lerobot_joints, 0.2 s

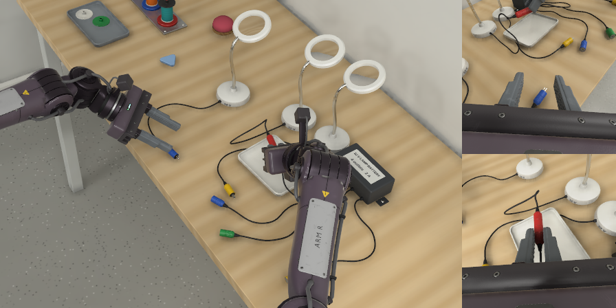R joints 84 43 -74 57 -49 12 -110, 771 -243 69, 63 49 -60, 59 -81 -5, 13. L joints 96 17 -114 48 -11 49 -108, 724 -23 63, 18 -85 -49, -98 -9 -19, 45. Torso joints 530. Camera -186 -461 1106, 64 21 -74, 36 -93 4
{"right_j1.pos": 84.0, "right_j2.pos": 42.7, "right_j3.pos": -73.6, "right_j4.pos": 57.5, "right_j5.pos": -49.3, "right_j6.pos": 11.7, "right_j7.pos": -109.6, "right_grip.pos": 11, "left_j1.pos": 95.9, "left_j2.pos": 17.0, "left_j3.pos": -113.7, "left_j4.pos": 47.7, "left_j5.pos": -10.9, "left_j6.pos": 49.2, "left_j7.pos": -108.2, "left_grip.pos": 41, "t1.pos": 529.6}

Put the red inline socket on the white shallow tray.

{"right_j1.pos": 82.3, "right_j2.pos": 43.0, "right_j3.pos": -73.8, "right_j4.pos": 59.0, "right_j5.pos": -45.7, "right_j6.pos": 7.8, "right_j7.pos": -109.3, "right_grip.pos": 0, "left_j1.pos": 95.2, "left_j2.pos": 13.6, "left_j3.pos": -114.5, "left_j4.pos": 40.0, "left_j5.pos": -14.7, "left_j6.pos": 55.8, "left_j7.pos": -103.7, "left_grip.pos": 41, "t1.pos": 529.5}
